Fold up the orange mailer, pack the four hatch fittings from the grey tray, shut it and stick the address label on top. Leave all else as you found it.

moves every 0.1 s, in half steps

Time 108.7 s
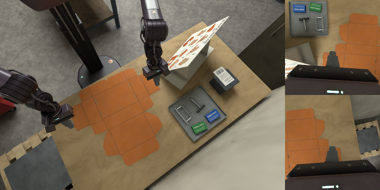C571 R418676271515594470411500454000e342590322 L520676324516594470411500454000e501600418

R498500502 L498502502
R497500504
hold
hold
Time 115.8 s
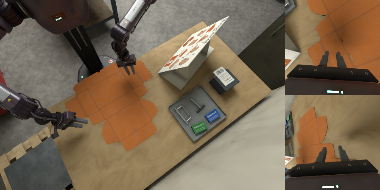C571 R419713278563577494427557462046e317636327 L483716360526591467404528501031e510638440

R509488489517504472500 L453498528506532485500e495470476
R511486489517506472508 L453498528504532485505e495470476
R511486489517506472500 L453498528504530485500e490474471
R511486489514506470508 L453496528506530485505e485472464
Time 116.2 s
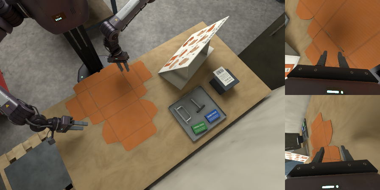C571 R421710275578562501440575474062e316640328 L472715365528589463411539525041e509631434

R509486489514506470500 L451498528506532485500e483468458
R508486487517504472508 L451498528506532485506e478464456
R510484487517504472500 L451496526504532485500e474462453
R509486489515506472508 L453498528504532485505e467466448
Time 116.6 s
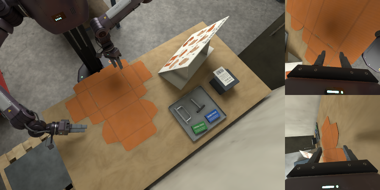C571 R423708271590544504457589486078e316646329 L461715371529587460426547548052e504623424

R507484489515506472500 L453498528506530485500e461464444
R511492491515504474506 L451498528506530485508e450466438
R519506492511504478500 L451498528506532485500e442464439
R524520495508504485500 L457498526504528487500e443464447
